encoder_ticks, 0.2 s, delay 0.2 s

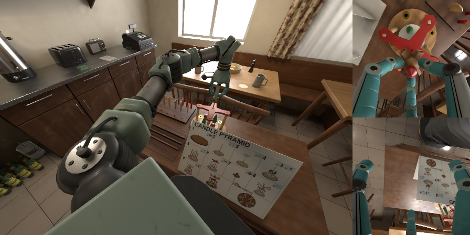R joints 105 45 -75 116 -120 138 114, 402 -205 391, 0 0 -100, 0 100 0, 142, tips 0 -82 147, 71 41 147, -71 41 147. L joints 96 36 -88 57 -128 119 67, 627 324 289, 1 -2 -100, 8 100 -2, 30, tips 0 23 146, 20 -12 146, -20 -12 146. Torso joints 449. Base. Head 48 44. Camera 82 61 668, 48 53 -70, 74 -67 0
3243,2557,1199,3373,678,3615,3348,142,0,-82,147,71,41,147,-71,41,147,3145,2452,1048,2700,588,3405,2807,30,0,23,146,20,-12,146,-20,-12,146,449,0,0,2048,2592,2553

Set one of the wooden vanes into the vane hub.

3243,2557,1200,3373,678,3615,3349,142,0,-82,147,71,41,147,-71,41,147,3178,2444,1033,2683,591,3433,2784,24,0,19,146,17,-10,146,-17,-10,146,449,0,0,2048,2592,2553
